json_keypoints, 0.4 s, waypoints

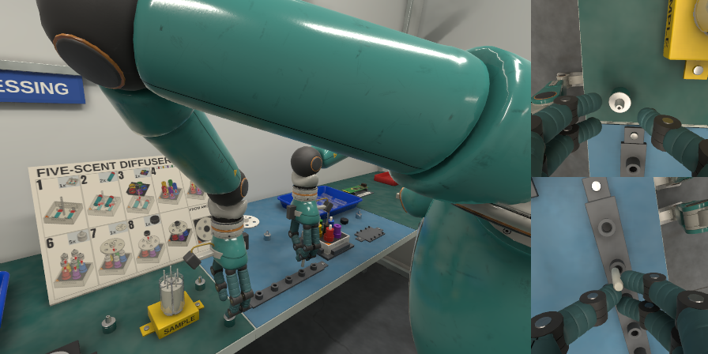R 382 73 68, -7 2 -100, -98 19 8, 0, tips 0 -7 145, 12 9 147, -12 5 145. L 364 296 54, -5 0 -100, 100 -5 -5, 29, tips 0 24 145, 12 -22 147, -12 -22 147. Base. Camera 2 522 436, 74 -61 -28, -63 -78 5
{"right": {"points": [390.8, 71.5, 187.5, 391.8, 71.4, 67.1, 372.2, 75.2, 68.6], "thumb": [0.0, -7.0, 145.1], "index": [11.5, 9.0, 147.0], "middle": [-11.5, 4.7, 145.5]}, "left": {"points": [370.8, 296.2, 174.1, 388.8, 295.3, 53.0, 340.0, 297.6, 55.6], "thumb": [0.0, 23.6, 145.1], "index": [11.5, -22.4, 146.7], "middle": [-11.5, -22.3, 146.5]}, "base": [0.0, 0.0, 0.000]}

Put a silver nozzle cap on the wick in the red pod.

{"right": {"points": [408.9, -12.4, 247.9, 409.7, -14.6, 127.5, 391.8, -5.7, 128.9], "thumb": [0.0, -3.4, 143.6], "index": [11.5, 4.0, 144.9], "middle": [-11.5, 4.3, 144.9]}, "left": {"points": [370.7, 296.0, 174.2, 388.8, 295.2, 53.0, 340.0, 297.4, 55.6], "thumb": [0.0, 23.7, 145.1], "index": [11.5, -22.9, 146.7], "middle": [-11.5, -22.4, 146.5]}, "base": [-0.1, 0.0, 0.000]}
